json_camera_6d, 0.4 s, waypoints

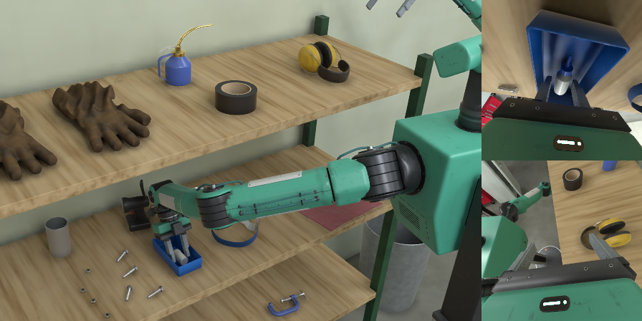R 431 -454 1706, -61 79 -5, -57 -38 73, 110. L -193 300 1803, 23 96 15, 80 -28 53, 41. Camera 2085, 4 -86 -51
{"right": {"position": [0.431, -0.454, 1.706], "rotation": [-0.559, -0.475, -0.680, -0.565, -0.382, 0.731], "gripper": 0.110}, "left": {"position": [-0.193, 0.300, 1.803], "rotation": [-0.551, 0.001, 0.835, 0.802, -0.275, 0.530], "gripper": 0.041}}

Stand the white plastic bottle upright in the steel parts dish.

{"right": {"position": [0.431, -0.454, 1.706], "rotation": [-0.559, -0.475, -0.680, -0.565, -0.382, 0.731], "gripper": 0.110}, "left": {"position": [-0.193, 0.300, 1.803], "rotation": [-0.546, -0.003, 0.838, 0.807, -0.270, 0.525], "gripper": 0.036}}
